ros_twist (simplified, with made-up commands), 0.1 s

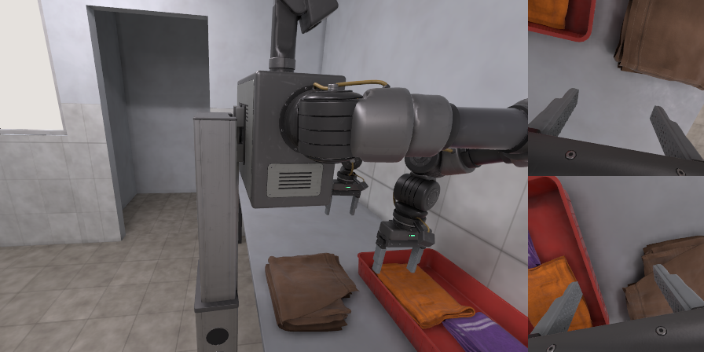R 333 -177 232, -5 0 -100, -100 4 5, 90. L 347 148 233, -5 0 -100, -100 4 5, 90. Base. Camera -117 -645 638, 19 93 -30, 98 -19 4

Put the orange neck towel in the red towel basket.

finished: true
